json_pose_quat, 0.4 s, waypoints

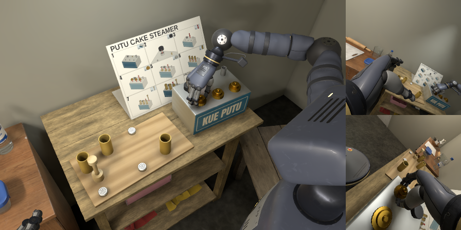R 471 -330 139, 0 0 -100, 15 99 0, 42, tips 15 17 124, 24 75 125, 6 74 126, -10 40 66, -21 39 60. L 351 292 400, 22 -92 -32, -97 -18 -15, 96, tips 15 12 123, 21 -106 124, 4 -106 125, -13 -107 122, -28 -104 102. Camera 133 315 859, 38 -54 -75, -80 -59 2
{"right": {"position": [0.471, -0.330, 0.139], "rotation": [0.001, -0.074, -0.997, 0.001], "gripper": 0.042, "thumb": [0.015, 0.017, 0.124], "index": [0.024, 0.075, 0.125], "middle": [0.006, 0.074, 0.126], "ring": [-0.010, 0.040, 0.066], "little": [-0.021, 0.039, 0.060]}, "left": {"position": [0.351, 0.292, 0.400], "rotation": [0.321, 0.596, -0.553, 0.486], "gripper": 0.096, "thumb": [0.015, 0.012, 0.123], "index": [0.021, -0.106, 0.124], "middle": [0.004, -0.106, 0.125], "ring": [-0.013, -0.107, 0.122], "little": [-0.028, -0.104, 0.102]}}

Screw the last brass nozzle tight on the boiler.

{"right": {"position": [0.470, -0.331, 0.139], "rotation": [0.000, -0.126, -0.992, 0.000], "gripper": 0.026, "thumb": [0.015, 0.028, 0.122], "index": [0.023, 0.069, 0.125], "middle": [0.006, 0.069, 0.124], "ring": [-0.010, 0.040, 0.063], "little": [-0.021, 0.039, 0.058]}, "left": {"position": [0.350, 0.292, 0.401], "rotation": [0.321, 0.596, -0.552, 0.486]}}
